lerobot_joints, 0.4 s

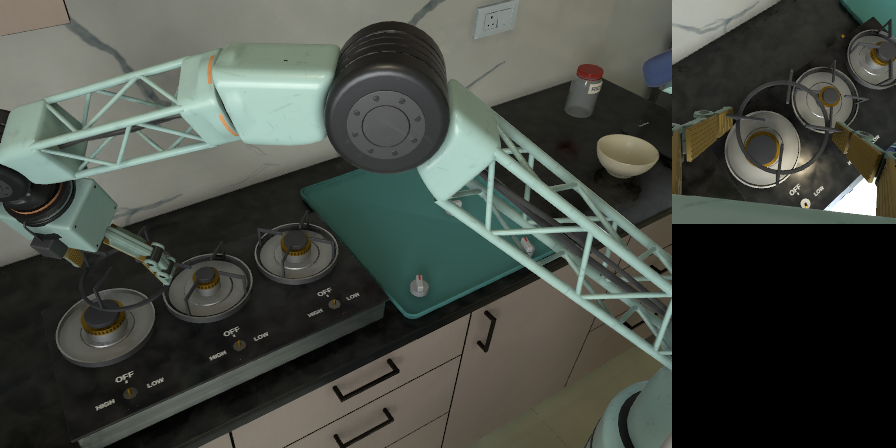R joints -54 47 61 -23 78 105, 687 689 1048, 27 -28 -92, -71 -71 1, 160. Torso joints 21. Camera -103 714 1737, 66 -37 -65, -50 -87 -1
{"j1.pos": -54.2, "j2.pos": 47.0, "j3.pos": 60.6, "j4.pos": -23.2, "j5.pos": 77.9, "j6.pos": 105.2, "grip.pos": 91, "t1.pos": 20.8}

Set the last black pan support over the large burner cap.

{"j1.pos": -56.8, "j2.pos": 52.5, "j3.pos": 54.6, "j4.pos": -23.0, "j5.pos": 78.7, "j6.pos": 107.3, "grip.pos": 86, "t1.pos": 20.7}
